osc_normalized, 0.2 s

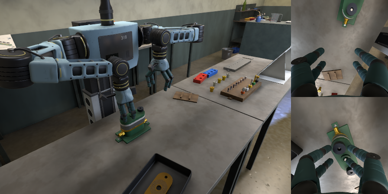R 329 -129 118, 4 10 -99, -92 40 1, 35, tips 18 -26 131, 19 26 131, -19 24 130, -19 -24 130. L 329 72 191, 0 0 -100, -97 -25 -1, 69, tips 18 43 131, 19 -42 131, -19 -43 131, -19 42 131. Base. Camera 834 -503 554, -63 60 -49, 70 72 -2

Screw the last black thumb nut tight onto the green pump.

[-0.048, 0.003, -0.005, 0.012, -0.003, 0.696, 0.38, 0.000, 0.000, 0.000, 0.000, 0.000, 0.000, 0.000, 0.007, 0.004, 0.000, -0.007, 0.004, 0.000, 0.000, 0.000, 0.000, 0.000, 0.000, -0.23, 0.000, 0.000, 0.000, 0.000, 0.000, 0.000, 0.000, 0.000, 0.000, 0.000, 0.000, 0.000, 0.000, 0.000, 0.000]
